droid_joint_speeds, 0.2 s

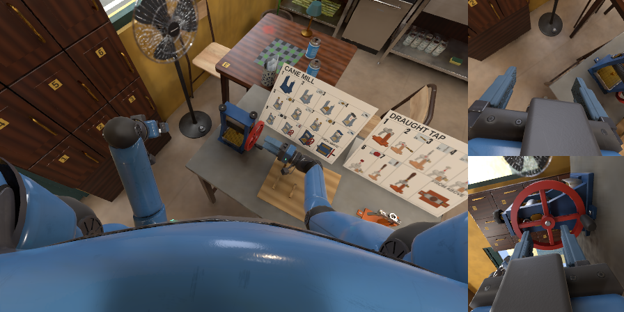R joints 14 11 49 98 -77 -31, 538 -111 902, 50 87 0, 0 0 -100, 48. L joints 15 -5 142 0 -102 0, 445 314 1102, 55 15 -82, 26 -97 0, 94. Torso joints 782. Base. Camera 92 5 1686, 43 3 -90, 7 -100 0

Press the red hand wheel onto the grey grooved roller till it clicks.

[0.42, -0.36, 0.87, -0.30, -0.32, 0.55, 0.49, 0.01, 0.01, -0.01, 0.01, 0.00, -0.01, 0.00, 0.000, 0.000, 0.000, 0.00]
